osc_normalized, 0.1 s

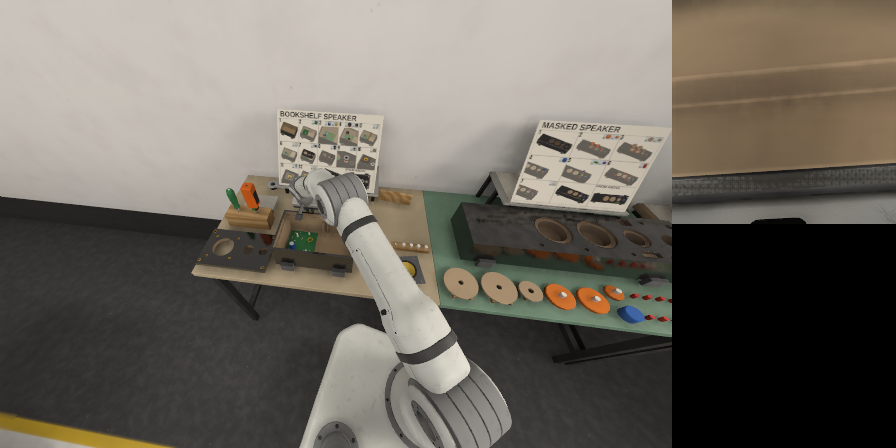R 603 531 38, 35 8 -93, -23 97 0, 14. Base. Head 21 51. Camera -5 177 806, 58 22 -78, 35 -94 0

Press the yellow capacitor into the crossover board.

[-0.016, -0.004, 0.124, 0.000, 0.000, 0.000, 0.99, 0.000, 0.000, 0.000, 0.000, 0.000]
